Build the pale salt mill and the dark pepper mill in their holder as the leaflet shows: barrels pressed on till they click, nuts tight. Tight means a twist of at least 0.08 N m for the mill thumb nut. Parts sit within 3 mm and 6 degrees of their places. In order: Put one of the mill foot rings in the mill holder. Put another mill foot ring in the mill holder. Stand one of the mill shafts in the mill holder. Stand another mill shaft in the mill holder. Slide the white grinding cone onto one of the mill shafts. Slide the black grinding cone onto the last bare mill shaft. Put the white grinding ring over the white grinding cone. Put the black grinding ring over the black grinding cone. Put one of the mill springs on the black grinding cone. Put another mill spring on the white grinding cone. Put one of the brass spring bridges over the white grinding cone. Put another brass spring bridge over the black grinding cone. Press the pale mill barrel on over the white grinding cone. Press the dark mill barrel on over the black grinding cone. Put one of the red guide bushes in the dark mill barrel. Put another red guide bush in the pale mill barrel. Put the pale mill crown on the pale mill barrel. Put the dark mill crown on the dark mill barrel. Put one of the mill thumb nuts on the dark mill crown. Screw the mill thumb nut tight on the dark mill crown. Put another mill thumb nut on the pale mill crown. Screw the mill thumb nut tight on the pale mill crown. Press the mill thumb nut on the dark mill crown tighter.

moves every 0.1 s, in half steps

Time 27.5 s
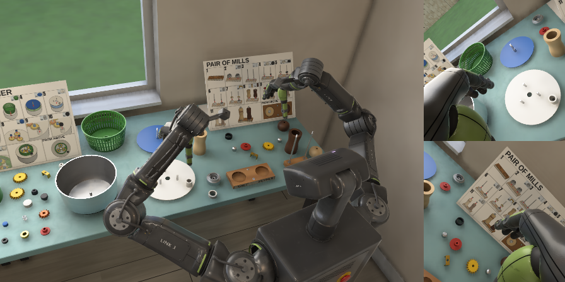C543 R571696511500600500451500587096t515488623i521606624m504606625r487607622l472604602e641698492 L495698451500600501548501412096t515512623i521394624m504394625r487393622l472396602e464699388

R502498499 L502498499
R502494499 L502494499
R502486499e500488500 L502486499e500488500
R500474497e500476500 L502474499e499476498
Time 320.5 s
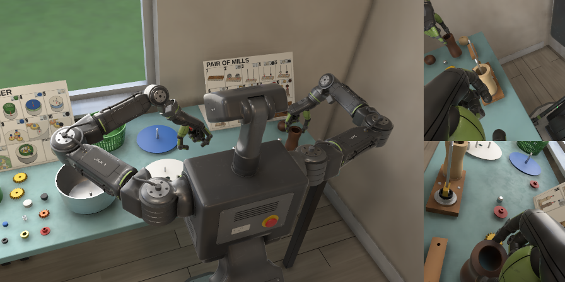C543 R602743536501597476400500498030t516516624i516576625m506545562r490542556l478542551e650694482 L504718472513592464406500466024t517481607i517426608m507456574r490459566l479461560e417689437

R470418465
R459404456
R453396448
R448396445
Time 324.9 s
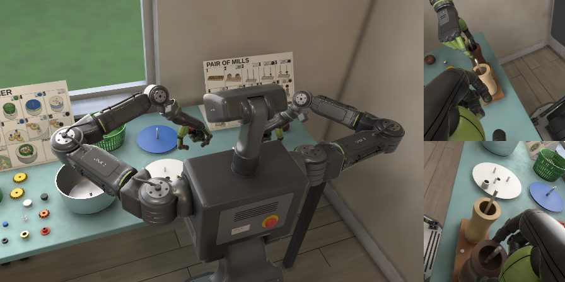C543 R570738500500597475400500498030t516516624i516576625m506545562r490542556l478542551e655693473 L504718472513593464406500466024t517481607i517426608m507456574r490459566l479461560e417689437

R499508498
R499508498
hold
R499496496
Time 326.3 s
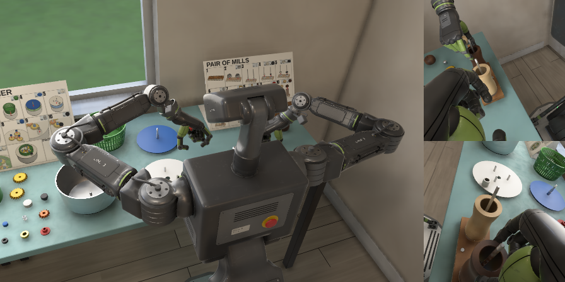C543 R570740500500597476400500498030t517516624i514576625m506545562r490543556l478542551e655693473 L504718472513593464406500466024t517481607i517426608m507456574r490459566l479461560e417689437

hold
R500512497
R502514496t502543485i507459484
hold
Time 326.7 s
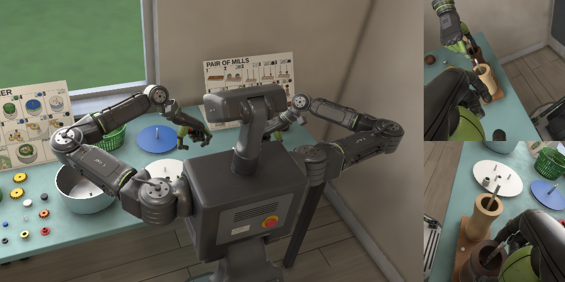C543 R570741500500597476400500498029t519516624i514576625m506545562r490543556l478542551e655693473 L504718472513593464406500466024t517481607i517426608m507456574r490459566l479461560e417689437

R502512496
R500512497
R502512496t499542485
R502514496
hold
R500516497t501542485
hold
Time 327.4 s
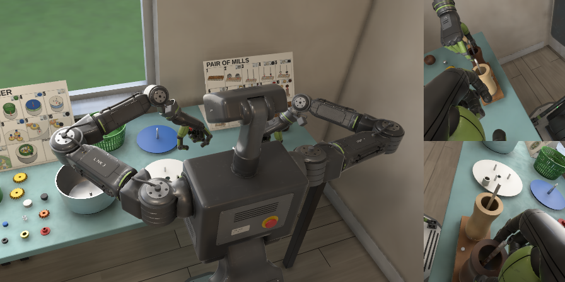C543 R570742500500597476400499498029t519516624i515576625m506545562r490543556l478542551e655693473 L504718472513593464406500466024t517481607i517426608m507456574r490459566l479461560e417689437

hold
hold
R502498499500500500500
R502500499
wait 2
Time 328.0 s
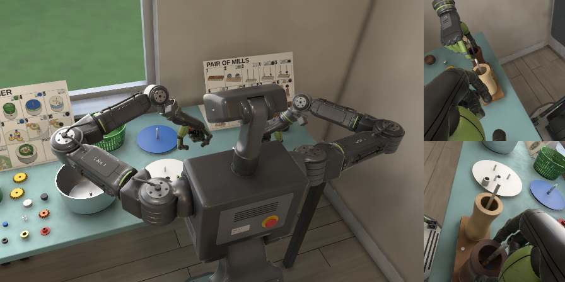C543 R570742500500597476400499498029t518516624i515576625m506545562r490543556l478542551e656693473 L504718472513593464406500466024t517481607i517426608m507456574r490459566l479461560e417689437

Rt501539488i505464488
Rt501536491i504468492m500500501
R500502497t498516500i499490501m500499504r500500501l500500501
Rt498495502i497513502m500499506r500500503l501499503
